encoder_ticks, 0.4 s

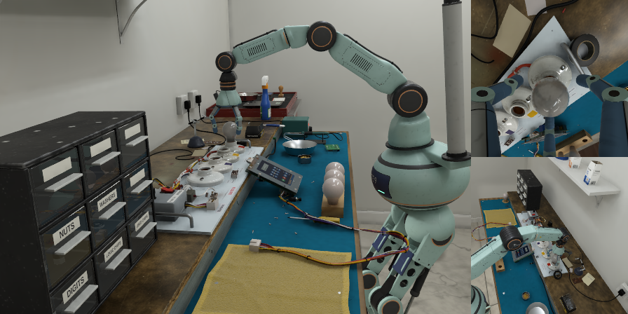R joints 16 40 62 2 71 169, 594 -166 1031, -1 0 -100, -100 8 1, 94, tips 0 -55 146, 48 28 147, -47 28 147. Torso joints 286. Base. Camera 778 1515 1385, -11 -96 -27, -99 13 -4
2225,2506,2752,2070,2859,3966,94,0,-55,146,48,28,147,-47,28,147,286,0,0,2048

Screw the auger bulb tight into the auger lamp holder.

2225,2480,2710,2069,2927,3946,95,0,-54,146,49,28,146,-48,28,146,286,0,0,2048
